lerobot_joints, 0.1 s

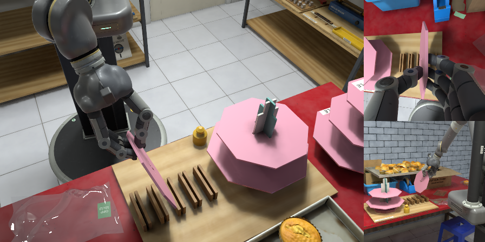R joints 1 20 5 114 31 27 46, 660 100 254, 43 29 -86, 19 -96 -23, 0, tips 0 -13 175, 30 10 178, 0 10 178, -30 9 179. Torso joints 749. Camera 1103 87 789, -65 18 -74, 26 97 0
{"j1.pos": 1.4, "j2.pos": 20.2, "j3.pos": 4.6, "j4.pos": 113.6, "j5.pos": 30.5, "j6.pos": 27.2, "j7.pos": 46.1, "grip.pos": 0, "thumb_x.pos": 0.0, "thumb_y.pos": -12.7, "thumb_z.pos": 175.5, "index_x.pos": 30.3, "index_y.pos": 10.2, "index_z.pos": 178.3, "middle_x.pos": 0.0, "middle_y.pos": 9.9, "middle_z.pos": 177.8, "ring_x.pos": -30.3, "ring_y.pos": 9.1, "ring_z.pos": 178.6, "t1.pos": 748.8}

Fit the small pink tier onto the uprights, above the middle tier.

{"j1.pos": 9.3, "j2.pos": 20.4, "j3.pos": 10.5, "j4.pos": 112.8, "j5.pos": 38.8, "j6.pos": 34.4, "j7.pos": 37.0, "grip.pos": 0, "thumb_x.pos": 0.0, "thumb_y.pos": 7.1, "thumb_z.pos": 165.3, "index_x.pos": 30.3, "index_y.pos": -0.7, "index_z.pos": 173.7, "middle_x.pos": 0.0, "middle_y.pos": 0.9, "middle_z.pos": 173.8, "ring_x.pos": -30.3, "ring_y.pos": -3.1, "ring_z.pos": 173.7, "t1.pos": 748.8}
